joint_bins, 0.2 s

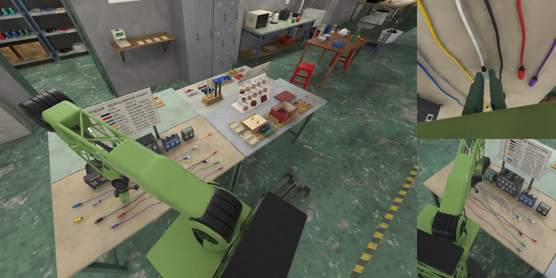R joints -11 72 125 -37 -31 -29, 654 189 18, 9 33 -94, -96 27 0, 12. Torso joints 924. Base. Camera -12 133 1062, 40 -52 -75, -79 -61 0

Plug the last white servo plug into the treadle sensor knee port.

130 122 133 142 125 140 0 128 128 128 128
